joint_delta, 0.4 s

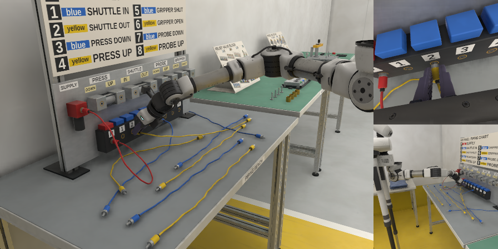R joints 36 94 -104 85 -127 51 68, 970 49 84, 71 -1 -71, -1 -100 0, 14. Torso joints 683. Base. Camera 231 880 488, 50 -80 -33, -85 -53 -3

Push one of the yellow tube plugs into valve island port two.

R490496500478503493489486 B500500500
